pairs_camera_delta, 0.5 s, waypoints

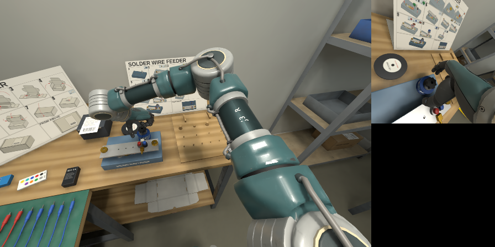R -190 22 621, 0 72 70, 59 -56 58, 78, tips 15 0 124, 23 93 125, 7 93 125, -10 40 65, -21 39 60. Base. Head -31 44. Camera 554, 0 -72 -70

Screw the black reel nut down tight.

position x=+1 y=-1 z=+1 rotation rx=+0.3 ry=-26.2 rz=-25.7 grip=+1 thumb thumb_x=+0 thumb_y=+0 thumb_z=+0 index index_x=+0 index_y=+0 index_z=+0 middle middle_x=+0 middle_y=+0 middle_z=+0 ring ring_x=+0 ring_y=+0 ring_z=+0 little little_x=+0 little_y=+0 little_z=+0 | base forward=+0 left=+0 turn_left=+0.0 | head pan=+0.1 tilt=+0.0
